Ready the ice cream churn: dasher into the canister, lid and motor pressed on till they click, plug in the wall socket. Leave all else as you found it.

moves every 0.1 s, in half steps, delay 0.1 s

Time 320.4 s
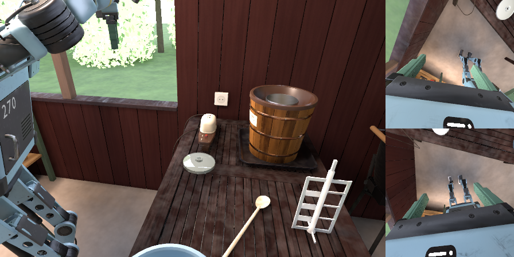C527 R430533455501600500527500404110e421511386 L401524556501600500526500404110e328490540

B527489465
R511504498501500503500 B535485455
R508502498 B541482446
B546479438
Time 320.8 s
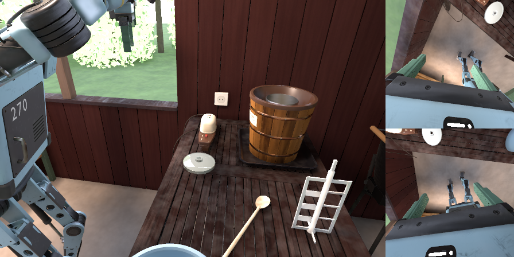C527 R451533438500600500513500401110e432511370 L436524542501600500513500401110e362491536

B551477431
B555475426
B557473423
B558473422
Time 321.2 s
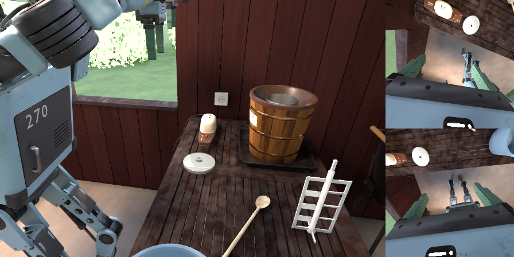C527 R475533411500600500494500400110e442511351 L480524515501600500494500400110e399490526

B557473422
B556474424
B554475428
B550477433
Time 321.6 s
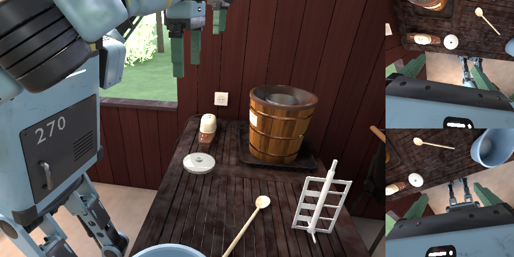C527 R498533366500600501469500405110e452511314 L530524466501600500468500405110e461490493

B545480440
B539483448
B532486457
B524489467
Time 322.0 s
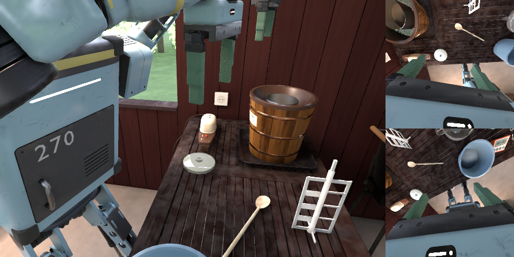C527 R507533338500600501455501411110e452511296 L553524432500600500454500411110e485490473

B516493478
B508497489
hold
hold
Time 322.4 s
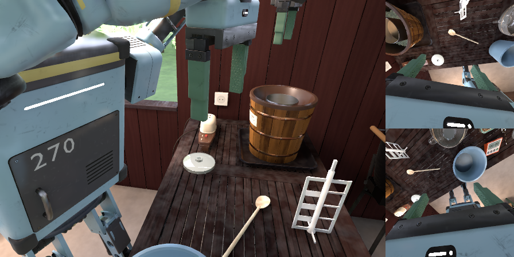C527 R508533328500600501450501414110e452511286 L560524418501600500449500414110e497490460

hold
hold
hold
hold
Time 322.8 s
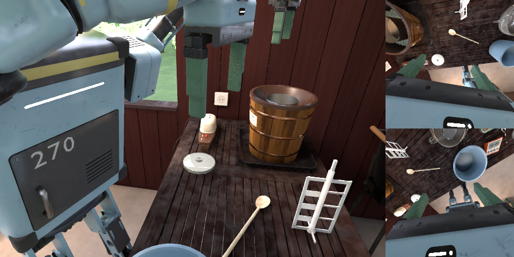C527 R508533328500600500450500413110e452511286 L559524419501600499450500414110e497491460

hold
hold
hold
hold
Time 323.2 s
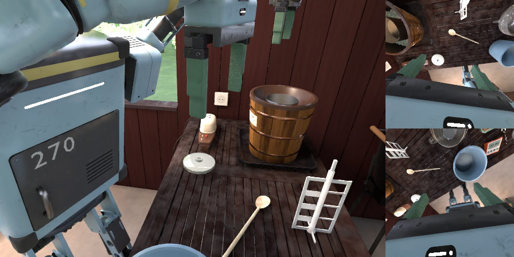C527 R508533328500600500450500413110e452511286 L559524419501600499449500414110e497490460

hold
hold
hold
hold
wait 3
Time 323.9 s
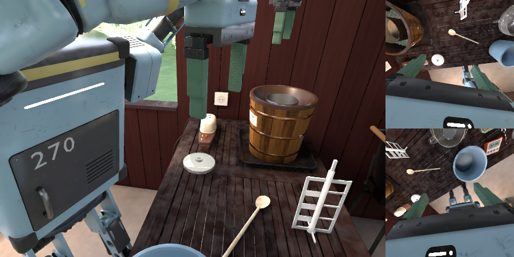C527 R508533328500600500450500413110e452511286 L559524419501600499449500414110e497490460

hold
hold
hold
hold
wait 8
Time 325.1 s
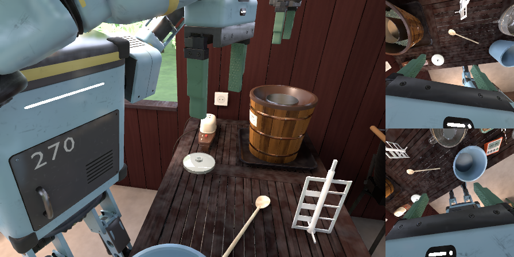C527 R508533328500600500450500413110e452511286 L559524419501600499449500414110e497490460

hold
hold
hold
hold
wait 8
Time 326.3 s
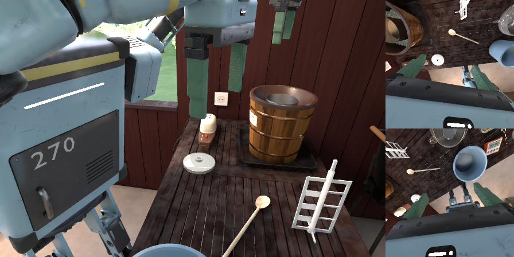C527 R508533328500600500450500413110e452511286 L559524419501600499449500414110e497490460

hold
hold
hold
hold
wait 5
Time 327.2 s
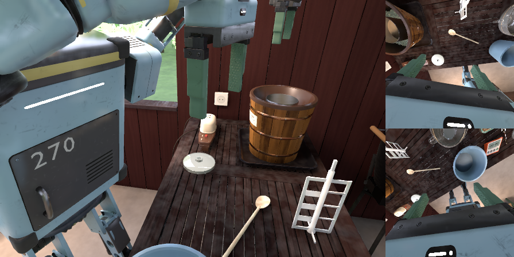C527 R508533328500600500450500413110e452511286 L559524419501600499449500414110e497490460

hold
hold
hold
hold
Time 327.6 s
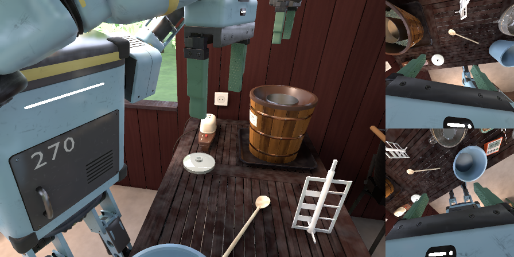C527 R508533328500600500450500413110e452511286 L559524419501600499449500414110e497490460

hold
hold
hold
hold
hold
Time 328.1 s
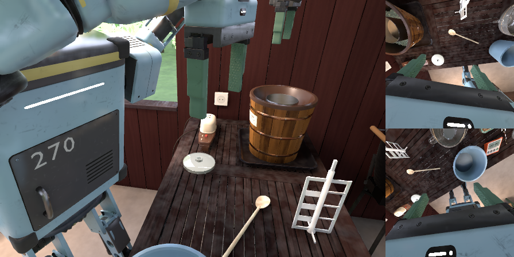C527 R508533328500600500450500413110e452511286 L559524419501600499449500414110e497490460

hold
hold
hold
hold
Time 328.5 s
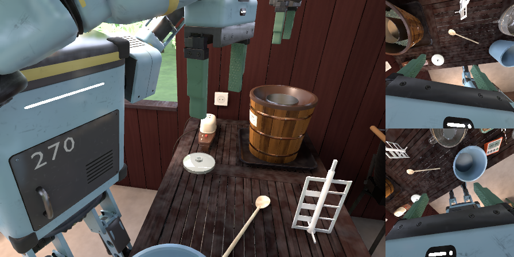C527 R508533328500600500450500413110e452511286 L559524419501600499449500414110e497490460

hold
hold
hold
hold
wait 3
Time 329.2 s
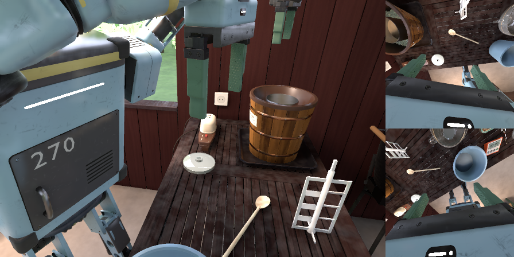C527 R508533328500600500450500413110e452511286 L559524419501600499449500414110e497490460

hold
hold
hold
hold
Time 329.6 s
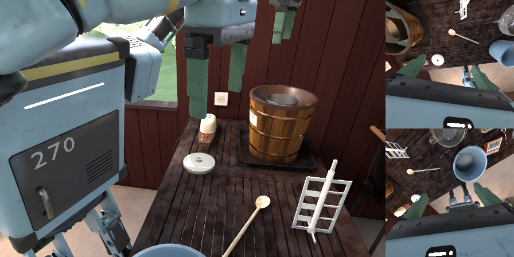C527 R508533328500600500450500413110e452511286 L559524419501600499449500414110e497490460

hold
hold
hold
hold
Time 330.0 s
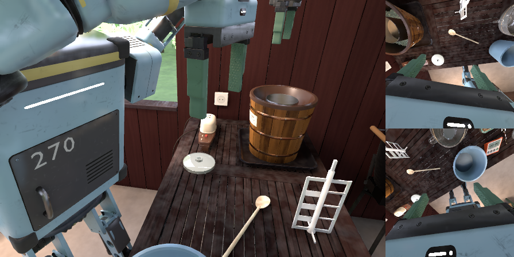C527 R508533328500600500450500413110e452511286 L559524419501600499449500414110e497490460

hold
hold
hold
hold
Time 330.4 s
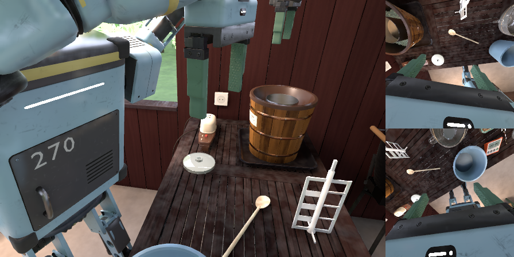C527 R508533328500600500450500413110e452511286 L559524419501600499449500414110e497490460

hold
hold
hold
hold
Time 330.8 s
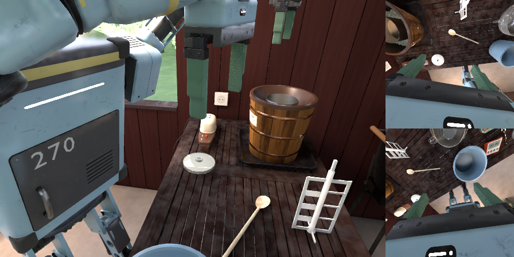C527 R508533328500600500450500413110e452511286 L559524419501600499449500414110e497490460

hold
hold
hold
hold
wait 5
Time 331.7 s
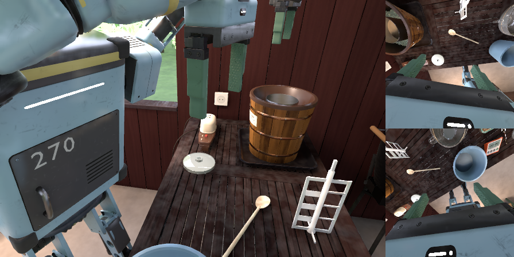C527 R508533328500600500450500413110e452511286 L559524419501600499449500414110e497490460

hold
hold
hold
hold
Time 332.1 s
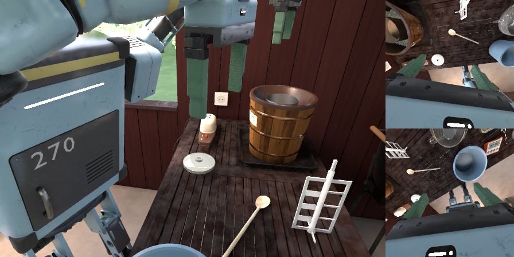C527 R508533328500600500450500413110e452511286 L559524419501600499449500414110e497490460

hold
hold
hold
hold
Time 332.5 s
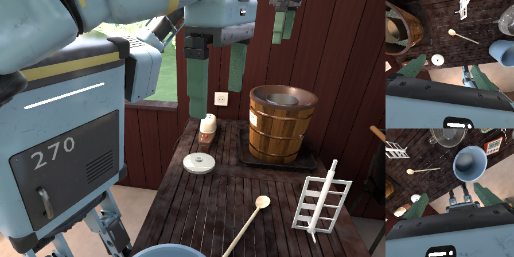C527 R508533328500600500450500413110e452511286 L559524419501600499449500414110e497490460

hold
hold
hold
hold
hold
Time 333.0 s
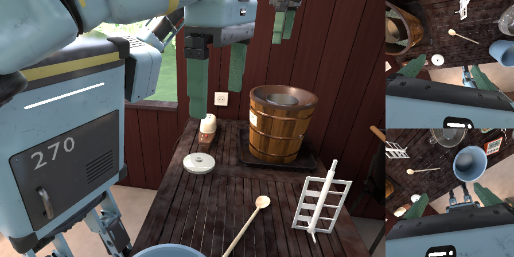C527 R508533328500600500450500413110e452511286 L559524419501600499449500414110e497490460

hold
hold
hold
hold
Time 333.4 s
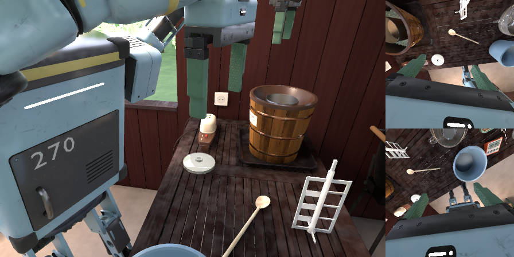C527 R508533328500600500450500413110e452511286 L559524419501600499449500414110e497490460

hold
hold
hold
hold
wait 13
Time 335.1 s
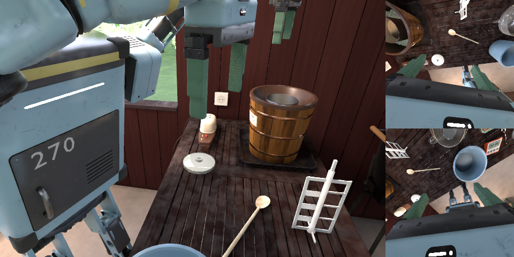C527 R508533328500600500450500413110e452511286 L559524419501600499449500414110e497490460

hold
hold
hold
hold
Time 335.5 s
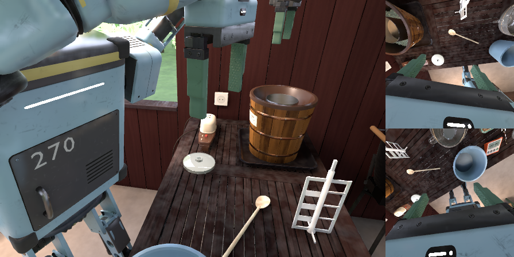C527 R508533328500600500450500413110e452511286 L559524419501600499449500414110e497490460

hold
hold
hold
hold
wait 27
